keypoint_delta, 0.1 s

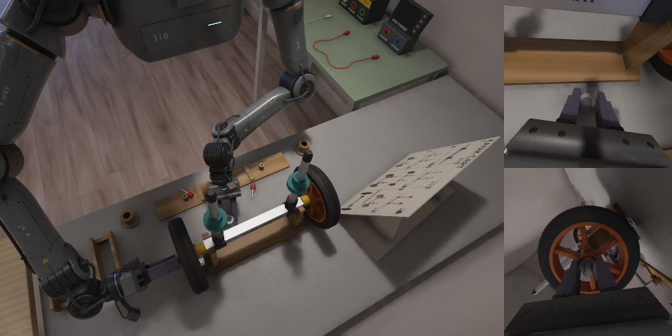R -164 768 199, 91 2 41, -23 87 45, 31. L -35 867 363, 17 75 -64, -97 0 -25, 31. Base. Camera 885, 4 84 54, 100 -4 0

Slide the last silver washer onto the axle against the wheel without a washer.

R501500501502491495497510505 L500500500530500508471500493 B500500500
